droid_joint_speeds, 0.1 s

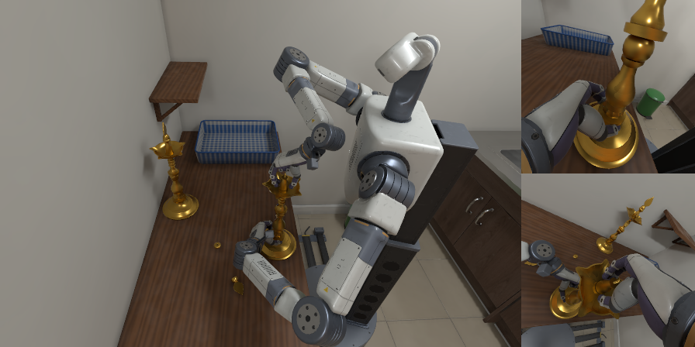R joints 113 -6 -94 121 79 -98 132, 328 101 1119, 0 0 -100, 100 -10 0, 31, tips 14 22 124, 24 69 126, 6 67 125, -10 42 58, -22 42 52. L joints 24 50 -59 97 119 -54 -36, 332 104 850, -61 -47 -64, -53 84 -11, 41, tips 16 -17 124, 24 -77 125, 7 -70 126, -10 -43 56, -22 -42 51. Torso joints 769. Base. Camera 261 772 1721, 16 -75 -64, -97 -24 4

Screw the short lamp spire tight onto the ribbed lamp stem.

[-0.19, 0.65, -0.01, 0.39, -0.63, 0.99, -1.78, 0.65, 0.009, 0.011, 0.000, 0.001, -0.014, 0.000, 0.000, 0.000, 0.000, 0.001, -0.015, 0.023, 0.000, -0.003, 0.010, 0.00, 0.00, 0.00, 0.00, 0.00, 0.00, 0.00, 0.73, 0.000, 0.000, 0.000, 0.000, 0.000, 0.000, 0.000, 0.000, 0.000, 0.000, 0.000, 0.000, 0.000, 0.000, 0.000, -0.001, 0.000, 0.000, 0.00]
